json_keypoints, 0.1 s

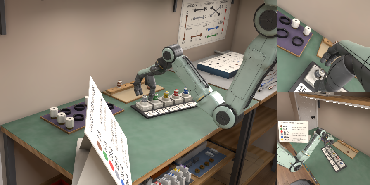R 588 -74 81, 0 0 -100, 95 -31 0, 55, tips 19 19 149, 31 94 150, 8 93 150, -13 48 79. Base. Camera -130 1282 723, 45 -81 -38, -86 -51 8
{"arm": {"points": [588.2, -74.1, 201.4, 552.3, -62.5, 81.4, 624.1, -85.6, 81.4], "thumb": [19.3, 18.9, 148.8], "index": [30.7, 93.6, 150.5], "middle": [8.2, 93.3, 150.4], "ring": [-13.3, 48.2, 79.2]}, "base": [0.0, 0.0, 0.000]}

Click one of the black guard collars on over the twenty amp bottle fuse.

{"arm": {"points": [588.4, -74.1, 214.3, 552.2, -62.5, 94.4, 624.3, -85.7, 94.3], "thumb": [19.4, 19.0, 148.8], "index": [30.6, 93.8, 150.5], "middle": [8.1, 93.4, 150.4], "ring": [-13.3, 48.2, 79.3]}}
